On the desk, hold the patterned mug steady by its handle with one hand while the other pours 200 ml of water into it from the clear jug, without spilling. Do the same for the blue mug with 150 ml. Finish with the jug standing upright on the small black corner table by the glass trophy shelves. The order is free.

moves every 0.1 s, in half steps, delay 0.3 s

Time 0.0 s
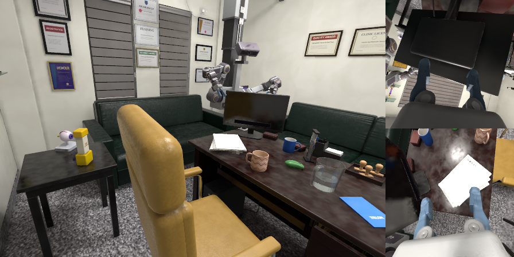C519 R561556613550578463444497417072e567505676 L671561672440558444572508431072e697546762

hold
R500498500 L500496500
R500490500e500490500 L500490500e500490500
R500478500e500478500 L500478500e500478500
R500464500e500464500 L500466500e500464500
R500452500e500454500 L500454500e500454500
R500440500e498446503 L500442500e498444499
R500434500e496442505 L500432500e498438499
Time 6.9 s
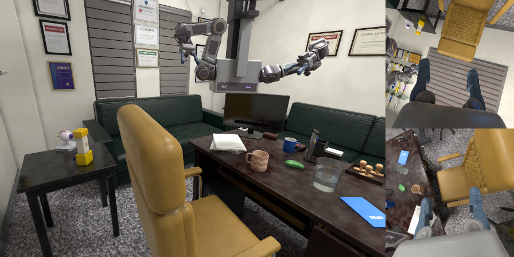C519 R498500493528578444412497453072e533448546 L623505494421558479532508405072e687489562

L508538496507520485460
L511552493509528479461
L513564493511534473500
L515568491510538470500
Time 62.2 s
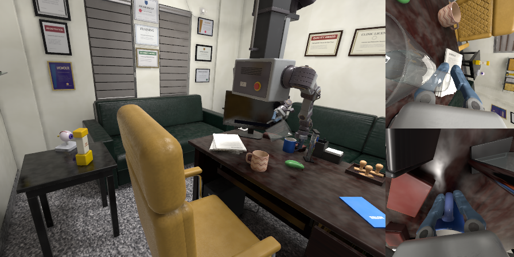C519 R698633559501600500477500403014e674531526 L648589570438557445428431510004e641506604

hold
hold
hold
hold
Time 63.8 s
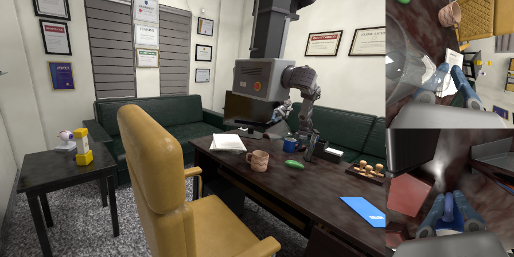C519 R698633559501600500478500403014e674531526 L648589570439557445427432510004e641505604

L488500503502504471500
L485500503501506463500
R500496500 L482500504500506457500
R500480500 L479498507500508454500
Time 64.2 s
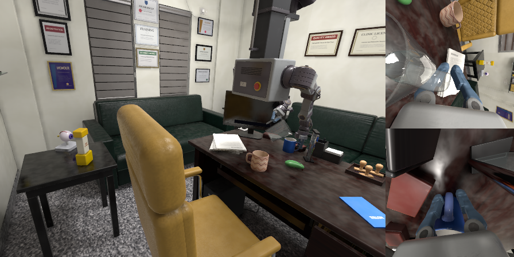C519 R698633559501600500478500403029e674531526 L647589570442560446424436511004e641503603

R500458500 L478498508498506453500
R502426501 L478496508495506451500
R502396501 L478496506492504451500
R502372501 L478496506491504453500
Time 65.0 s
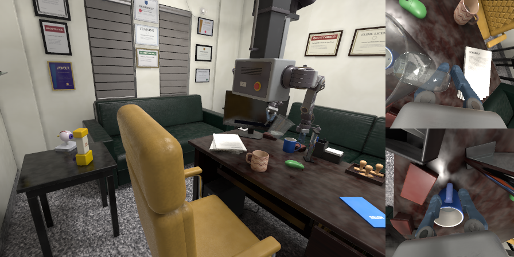C519 R698616559501600500478500403034e678509527 L640589572476580445403483517004e638486599

R498362499 L478484508479498458500
R500384500 L488462521483486464500
R500410500 L500440536488474473500
R500444500 L511426544492466484500
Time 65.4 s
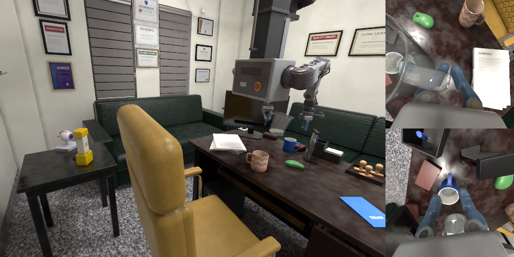C519 R698596559501600500477500403034e677493525 L637589572492578438402505519004e636486604

L517424546496466492500
L516434538498470496500
L514448528500478497500
L509468517500486497500
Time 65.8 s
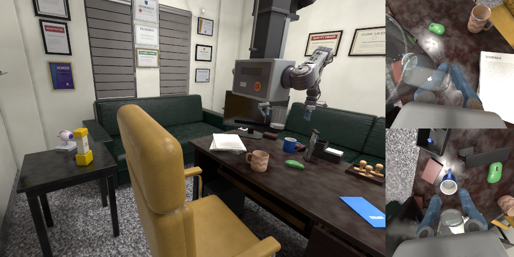C519 R698580559501600500477500403034e674481521 L636581577512573433403523507004e629482613

hold
hold
hold
hold
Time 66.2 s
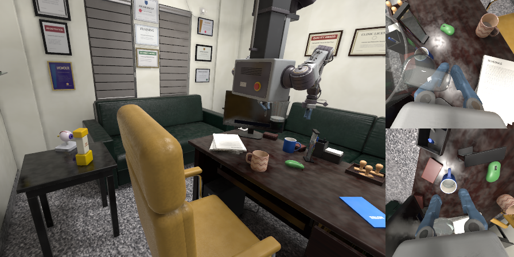C519 R698579559501600500477500403034e674480520 L638572582522573435403524493004e622473614

hold
hold
R499500502
hold
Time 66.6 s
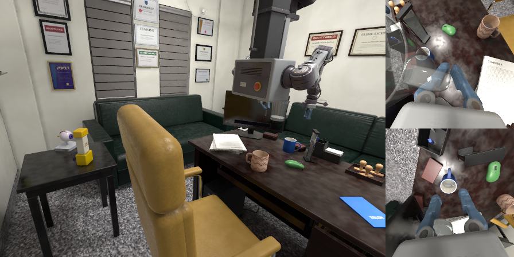C519 R698579559501600500477500403034e674480521 L639571582523572435403524492004e622473614

L500498500500500497500
hold
hold
hold
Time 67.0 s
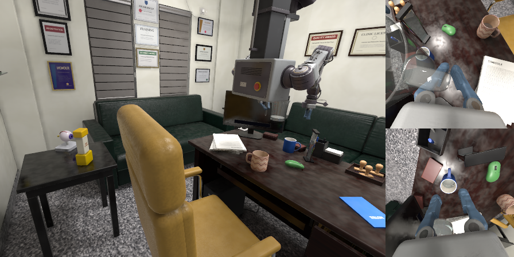C519 R698579559501600500477500403034e674480521 L639571582523572435403524492004e622473614

B499501503
B494506511
B486514521
B478521533
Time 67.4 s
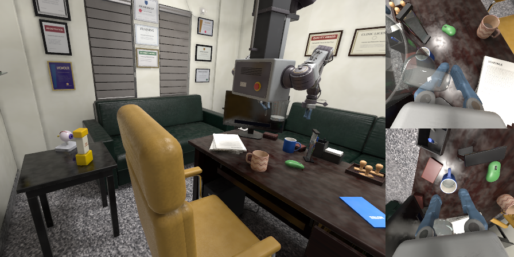C519 R698579559501600500477500403034e674480521 L639571582523572435403524492004e621473615

B472528544
L499500502 B466533553
B460538561
B454542568
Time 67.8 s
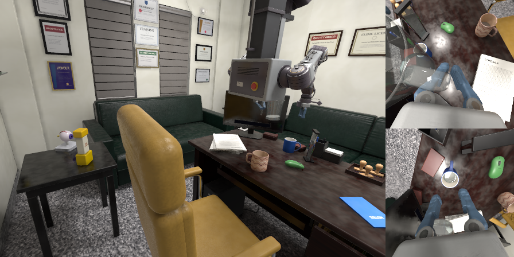C519 R690579566501600500483500401034e667480527 L629571586527572436404524487004e610473618

B451545574
B448546578
B447547580
B447547579
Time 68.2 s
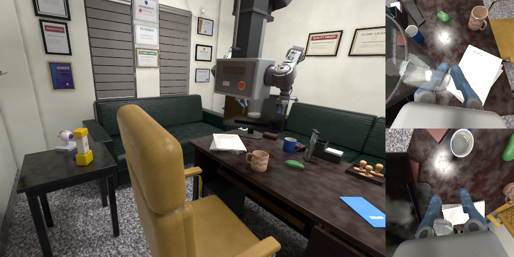C519 R655579590501600500503500400034e636480549 L591572598539572443408524468004e560473625

B449547578
R501500498 B451545574
B454542569
B459538563
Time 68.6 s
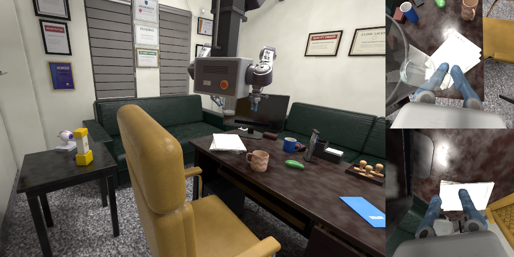C519 R615579606501600500523500403034e610480561 L551572601550572452417524450004e522473622

B465533555
B471528546
B477522535
B485515524
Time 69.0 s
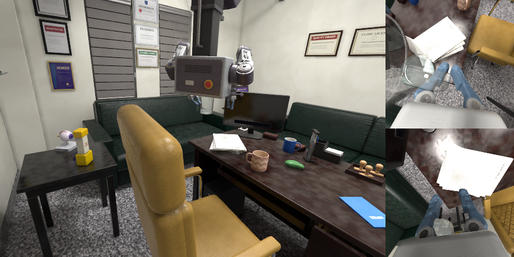C519 R572579614501600500542500409034e577480569 L511572596559572463429524434004e478473611

B492508512
B498504506
B501506509
B501512518
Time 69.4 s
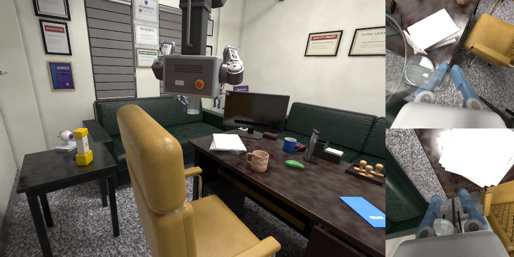C519 R549579614501600500552500415034e559480570 L490572590562572470436524427004e456473601

B501520528
B500527538
B500533547
B500538555
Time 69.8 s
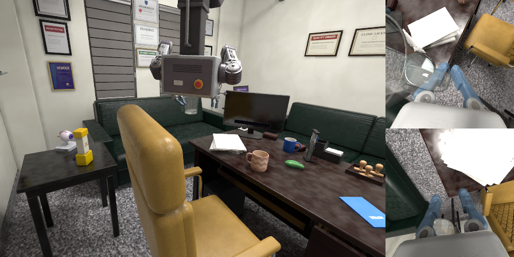C519 R544579617501600500555500416034e554480573 L486572590563572472439524425004e450473600

L497498500 B500543562
B500548568
B500551574
B499554578
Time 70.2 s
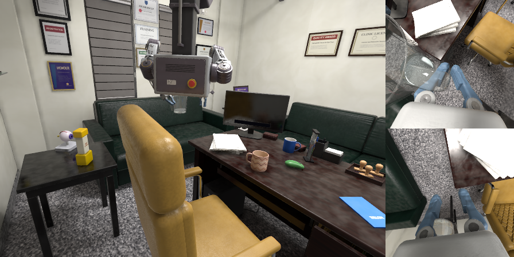C519 R519579625501600500565500424034e535480583 L464572591566572480449524418004e428473597

B499556581
B499558583
B499558585
B499558585
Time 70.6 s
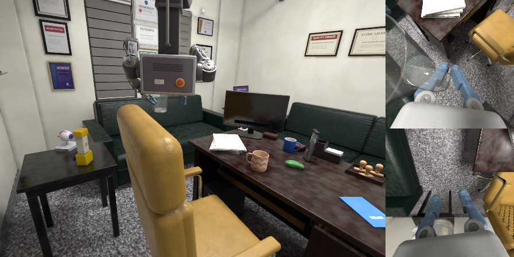C519 R476579633501600500579500439034e500480595 L430571588569572495467524409004e393473586

B499558583
B499556581
B499554577
B499550573
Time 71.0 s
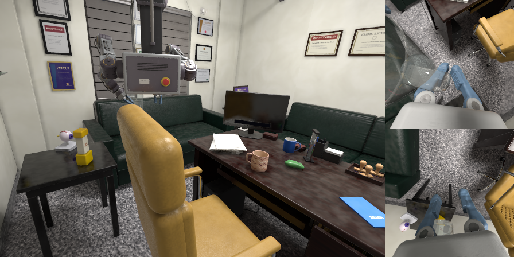C519 R426579630501600500592500461034e459480599 L392571575568572512491524403004e357473564

B500547567
B500542561
B500537554
B500531546
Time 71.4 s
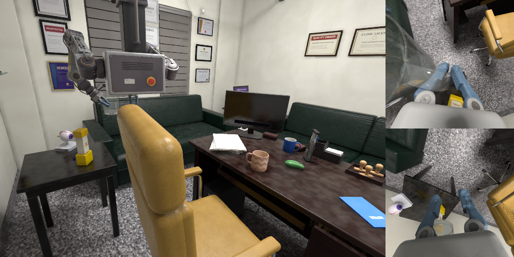C519 R381579616501600501598500482034e420480593 L360571555564572527513524404004e329473536

B501525537
B501519527
B501512518
B500506509
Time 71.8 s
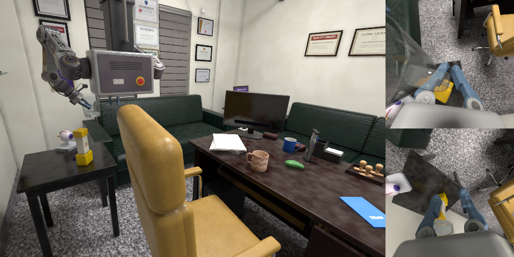C519 R352579599500600501600500498034e394480584 L341571536559572537528524407004e313473513

hold
hold
hold
hold
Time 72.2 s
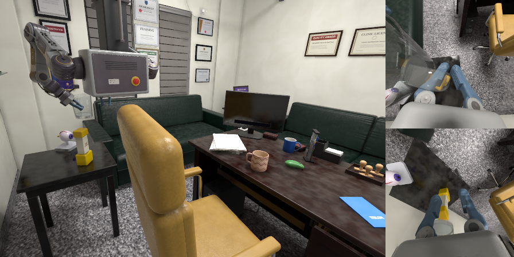C519 R342579593500600501600500504034e385480579 L335571529557572540533524409004e308473504

hold
L492502501502494501500
L483506502502488501500
L469514504502480501500
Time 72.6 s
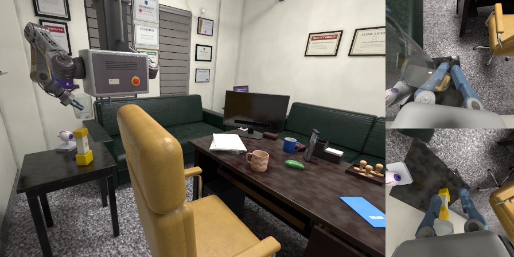C519 R342579593500600501600500504034e385480579 L335571529557572540533524409004e308473504

L458520505502472501500
L444526507502462501500
L435530508500454503500
L428532508500450503500
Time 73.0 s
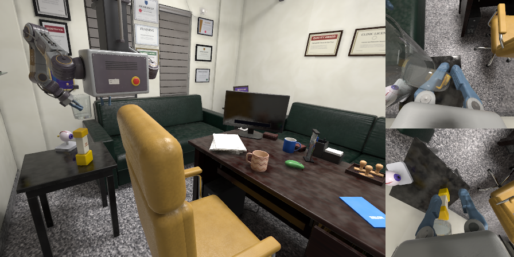C519 R342579593500600501600500504034e385480579 L333572529554572543538524411004e307474503

L428534508499450502500
L425534508500450503500
L424536507500448503500
L424546507500448503500
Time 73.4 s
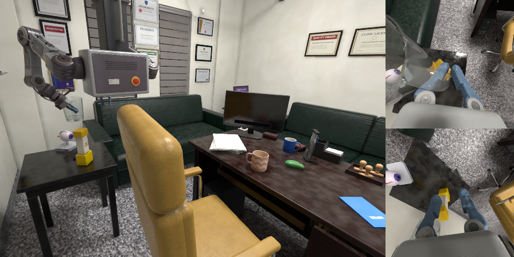C519 R342579593500600501600500504034e385480579 L322578531541573555559524423004e300480498

L424560507502448501500
L425582505500448500500
L425600505500448503500
L426614504500448503500
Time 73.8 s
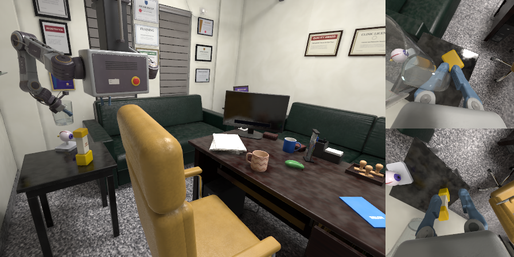C519 R342579593500600501600500504034e385480579 L312583532527573563576524440004e297485495

L426622504500448503500
L425626503499448502500
L425628503498448503500
L426628501498448503500
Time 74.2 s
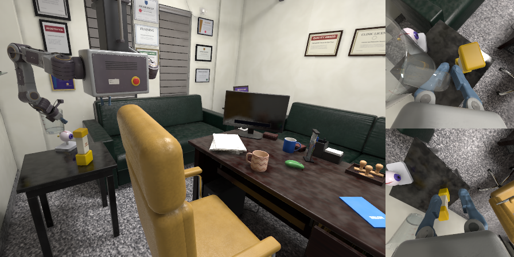C519 R342579593500600501600500504034e385480579 L300598533509573568590523463004e291499493

L430628502499450504500
L442626500499458504500
L456622499499468504500
L474608498499478504500
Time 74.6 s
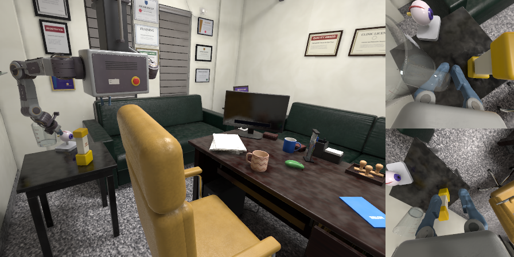C519 R342579593500600501600500504034e385480579 L289618534491574567597522489004e291519493

L487590497
L494568498
L498550499499498502500
L500530500
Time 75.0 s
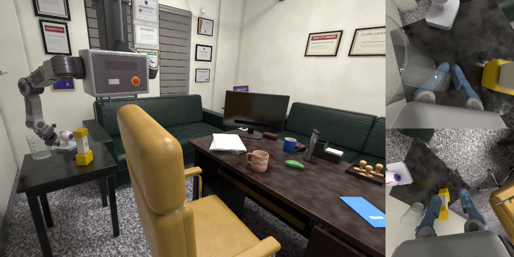C519 R342579593500600501600500504034e385480579 L280638534478574564597523508004e296538492

L502516501
hold
hold
hold
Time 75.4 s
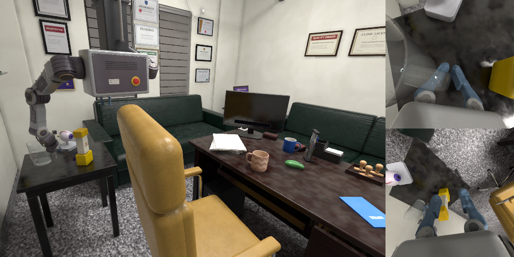C519 R342579593500600501600500504034e385480579 L280647534476574563597523510004e302548491

hold
L499500502498500503500
L499504502
L499508502
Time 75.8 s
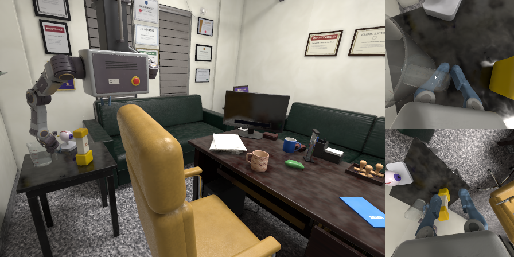C519 R342579593500600501600500504034e385480579 L280648534476574563597523510004e303549491

L500510500
L500512497
L500512497
L498512499
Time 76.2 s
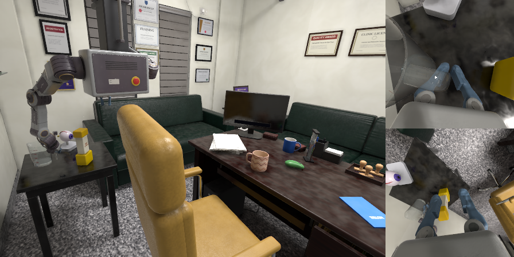C519 R342579593500600501600500504034e385480579 L280649534475574562597524510004e303549492

L500512500
L500512500
L500498500
hold
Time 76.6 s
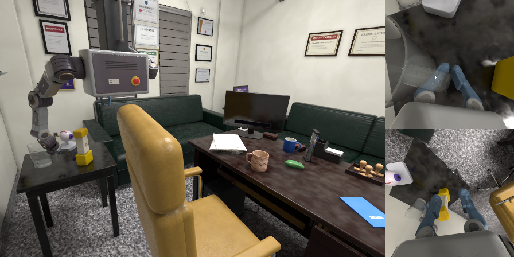C519 R342579593500600501600500504034e385480579 L280651534475574562597524510004e305552491

hold
hold
hold
hold
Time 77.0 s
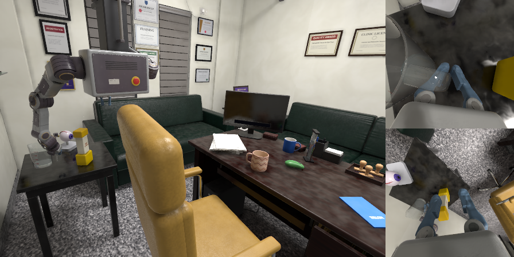C519 R342579593500600501600500504034e385480579 L280651534475574562597524510004e305552491

L498500499
L499502502500500500523
hold
L500502500
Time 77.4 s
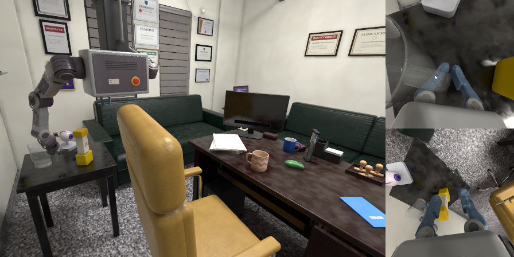C519 R342579593500600501600500504034e385480579 L280651534475574562597524510004e305552491

hold
hold
hold
L501500498
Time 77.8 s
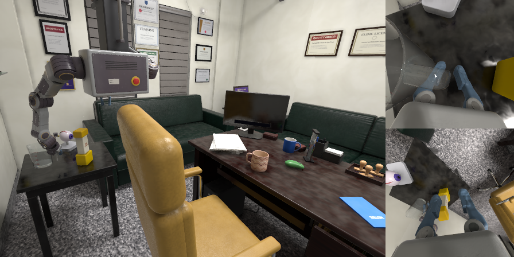C519 R342579593500600501600500504034e385480579 L280651534475574562597524510021e305552491

L501498488
L502494474
L503488454
L505482438
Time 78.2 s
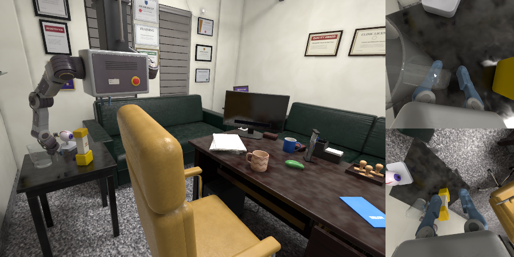C519 R342579593500600501600500504034e385480579 L280651534475574562597524510029e305552491

L505474425
L507466419
L504454422
L507444429
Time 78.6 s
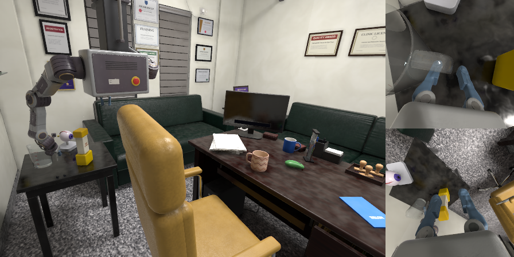C519 R342579593500600501600500504034e385480579 L280650528475575562597524510029e303550489

L503438437
L506436444
L503446454
L503458464
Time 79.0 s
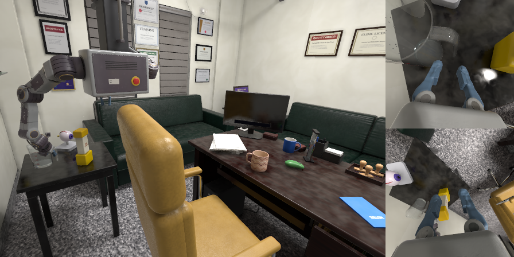C519 R342579593500600501600500504034e385480579 L281642515475575562597524510029e296541484

L502474478
hold
hold
hold
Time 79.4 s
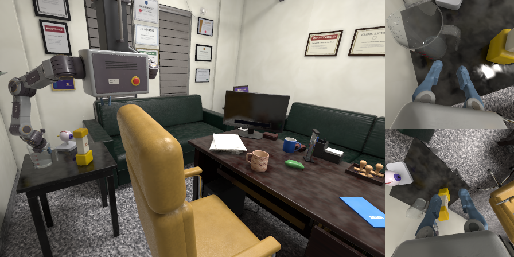C519 R342579593500600501600500504034e385480579 L282634508475575562597524510029e293536481

hold
hold
hold
hold
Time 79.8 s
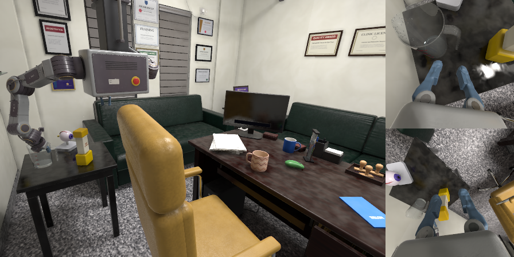C519 R342579593500600501600500504034e385480579 L282633507475574562597524510029e292535481

hold
hold
hold
hold
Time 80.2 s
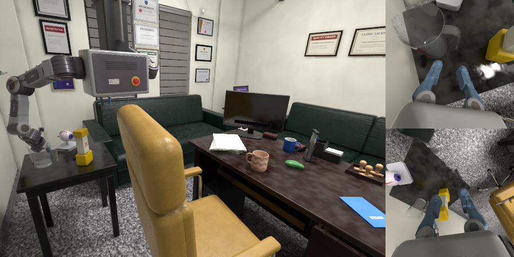C519 R342579593500600501600500504034e385480579 L282633507475574562597524510029e292535481

hold
hold
hold
hold
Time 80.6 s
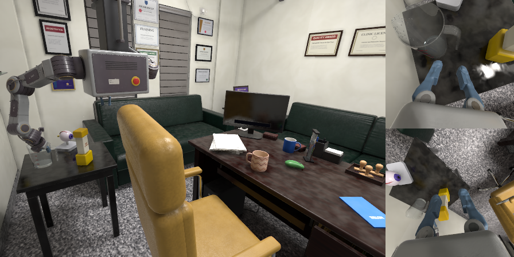C519 R342579593500600501600500504034e385480579 L282633507475574562597524510029e292535481

hold
hold
hold
hold
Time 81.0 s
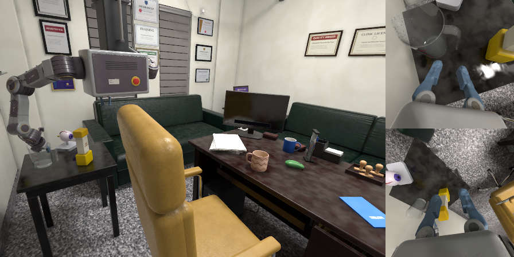C519 R342579593500600501600500504034e385480579 L282633507475574562597524510029e292535481

done
